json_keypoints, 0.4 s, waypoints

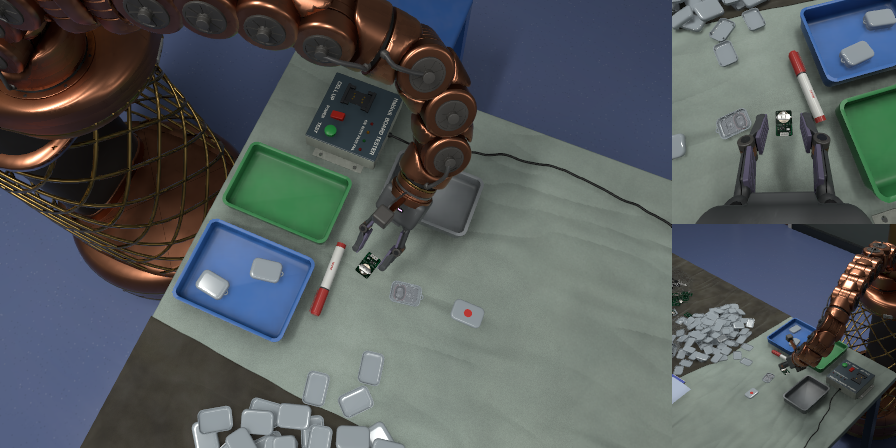R 682 -66 52, -17 -65 -74, -97 25 0, 42. Camera 722 -302 910, -13 28 -95, 92 40 -1
{"arm": {"points": [702.3, 11.9, 140.9, 712.2, -73.6, 51.8, 652.5, -58.4, 51.9]}}

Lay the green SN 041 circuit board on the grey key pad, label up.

{"arm": {"points": [701.3, 1.7, 113.0, 709.2, -83.4, 23.9, 653.4, -69.2, 24.0]}}
